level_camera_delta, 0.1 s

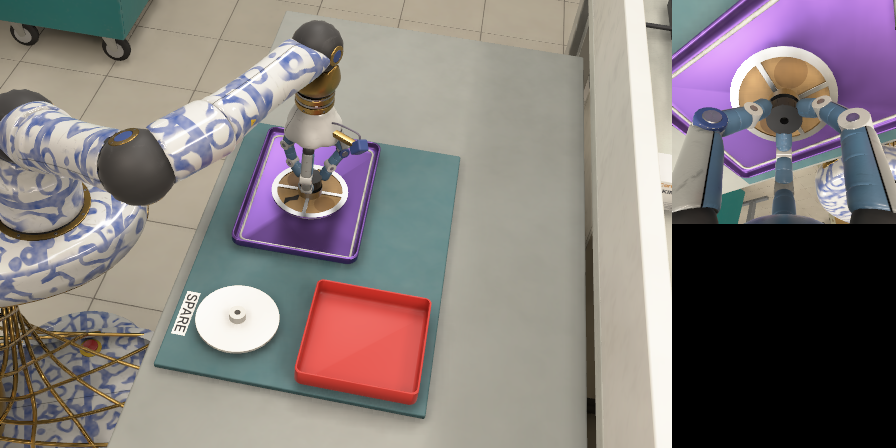R 22 1004 1076, 1 100 0, -93 1 -36, 28, tips 0 -22 146, 19 11 146, -20 11 146. Base. Camera 1057, 4 72 69, 100 -6 0

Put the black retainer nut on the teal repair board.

R500500500500457500485t500529484i468479475m534481474 B500500500
